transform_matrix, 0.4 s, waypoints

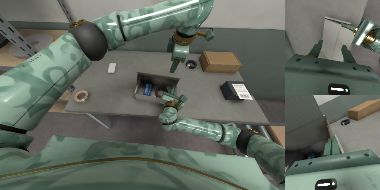R 465 -142 129, 96 -22 -16, -24 -96 -12, 2. L 492 -98 279, 14 -1 -99, -98 11 -14, 62. Base. Head 6 59. Camera 131 6 584, 51 5 -86, 10 -99 0
right matrix: 0.133 -0.236 0.963 0.465 -0.152 -0.965 -0.216 -0.142 0.979 -0.118 -0.164 0.129; gripper: 0.002
left matrix: -0.108 -0.985 0.138 0.492 -0.994 0.108 -0.006 -0.098 -0.009 -0.138 -0.990 0.279; gripper: 0.062
base: 0.000 0.000 0.000
head: 0.101 1.030

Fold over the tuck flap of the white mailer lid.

right matrix: 0.138 -0.239 0.961 0.466 -0.154 -0.964 -0.217 -0.142 0.978 -0.118 -0.170 0.128; gripper: 0.000
left matrix: -0.108 -0.984 0.139 0.491 -0.994 0.107 -0.014 -0.111 -0.001 -0.140 -0.990 0.274
head: 0.104 1.028
